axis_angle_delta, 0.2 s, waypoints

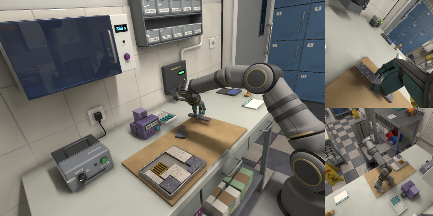R 562 -182 51, 2 -1 -100, 4 -100 1, 19, tips 13 23 104, 18 55 105, 3 55 105. Base. Camera 61 484 494, 69 -59 -41, -69 -72 -13

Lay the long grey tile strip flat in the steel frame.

position: 0.6 3.6 3.0; rotation: -0.22 -0.64 0.74 11.6; gripper: 0.5; thumb: 0.1 1.2 -0.3; index: 0.0 -0.8 -0.2; middle: 0.0 -0.5 -0.2
base: 0.0 0.0 0.0
